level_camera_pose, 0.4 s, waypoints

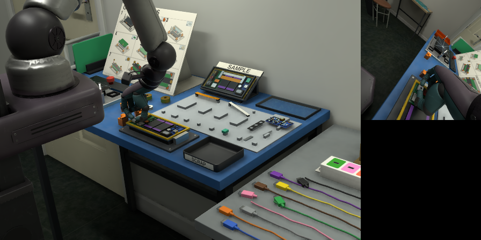R -176 592 1289, -2 100 -4, -72 1 69, 4, tips 18 33 107, 18 59 108, 7 45 63, -10 43 56, -22 42 51. Base. Camera 617, -3 42 91, 100 8 0
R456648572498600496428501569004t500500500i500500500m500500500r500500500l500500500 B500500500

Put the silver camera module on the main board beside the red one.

R456649572498600496428501569000t500505497i501493497r500499500l501500500
